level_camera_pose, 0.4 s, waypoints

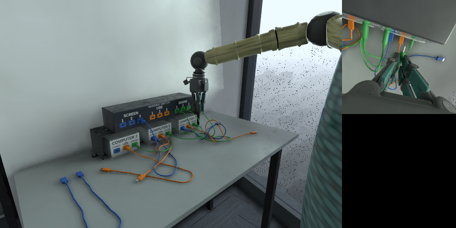R 132 286 1004, -1 100 1, 77 0 64, 9. Camera 430, -1 30 95, 100 2 0
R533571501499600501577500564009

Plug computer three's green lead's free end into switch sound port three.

R530571503499600500576500565000
